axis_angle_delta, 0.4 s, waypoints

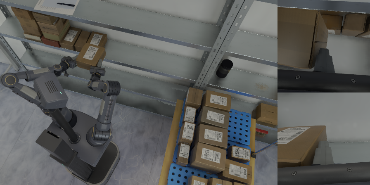R 548 102 1174, 95 31 4, 31 -95 1, 0. L 491 284 1179, 94 -3 -34, 1 100 -6, 0. Base. Camera -272 -623 2583, 44 20 -87, 46 -89 2

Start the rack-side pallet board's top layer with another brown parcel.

right position: -0.8 1.4 0.3; rotation: 0.12 -0.20 0.97 2.4; gripper: 0.0
left position: 0.1 -1.5 0.2; rotation: -0.10 -0.20 -0.98 2.3; gripper: 0.0
base: 1.3 -0.9 -2.2
